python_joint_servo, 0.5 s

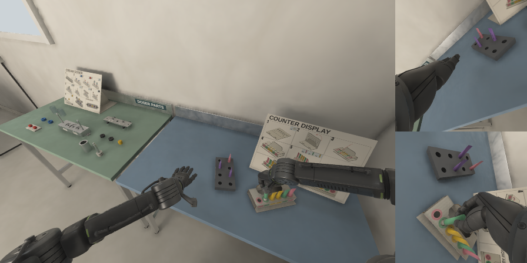R joints 65 79 -100 115 44 -52 45, 402 -377 83, -26 -22 -94, 96 9 -28, 3, tips 13 31 104, 19 47 105, 6 46 105, -8 36 47, -18 35 42. L joints 44 22 -75 108 14 -72 55, 463 -41 113, 8 -3 -100, -90 43 -9, 25, tips 46 -87 62, 23 -121 81, 4 -129 86, -15 -122 82, -33 -103 71. Torso joints 861. Base. Camera 137 -20 691, 74 -17 -65, -22 -98 0
right.servo_j([1.139, 1.374, -1.751, 2.000, 0.767, -0.905, 0.792])
right.gripper.move(0.003)
right.move_thumb(0.013, 0.031, 0.104)
right.move_index(0.019, 0.047, 0.105)
right.move_middle(0.006, 0.046, 0.105)
right.move_ring(-0.008, 0.036, 0.047)
right.move_little(-0.018, 0.035, 0.042)
left.servo_j([0.764, 0.384, -1.310, 1.886, 0.246, -1.251, 0.963])
left.gripper.move(0.025)
left.move_thumb(0.046, -0.087, 0.062)
left.move_index(0.023, -0.121, 0.081)
left.move_middle(0.004, -0.129, 0.086)
left.move_ring(-0.015, -0.122, 0.082)
left.move_little(-0.033, -0.103, 0.071)
torso.move(0.861)
base.move(0.000, 0.000, 0.000)

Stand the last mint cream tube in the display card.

right.servo_j([0.934, 1.456, -1.786, 2.109, 0.053, -0.769, 1.341])
right.gripper.move(0.000)
right.move_thumb(0.013, 0.042, 0.100)
right.move_index(0.018, 0.040, 0.103)
right.move_middle(0.005, 0.040, 0.102)
left.servo_j([0.764, 0.384, -1.310, 1.884, 0.248, -1.250, 0.963])
left.move_index(0.022, -0.121, 0.081)
left.move_middle(0.004, -0.129, 0.085)
left.move_little(-0.034, -0.104, 0.071)
base.move(0.000, 0.000, 0.001)
